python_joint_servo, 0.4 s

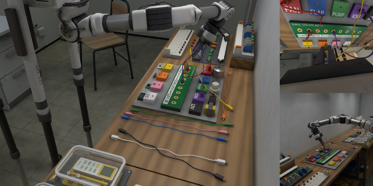R joints 10 103 -102 71 -55 106 44, 705 227 164, -46 -17 -87, 29 -96 3, 11. Torso joints 642. Base. Camera 799 -908 677, -25 80 -55, 95 30 0
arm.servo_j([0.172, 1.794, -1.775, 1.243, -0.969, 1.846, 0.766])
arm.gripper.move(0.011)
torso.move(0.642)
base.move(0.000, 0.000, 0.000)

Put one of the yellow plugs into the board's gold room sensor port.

arm.servo_j([0.221, 1.747, -1.881, 1.312, -0.898, 1.767, 0.795])
arm.gripper.move(0.000)
torso.move(0.641)
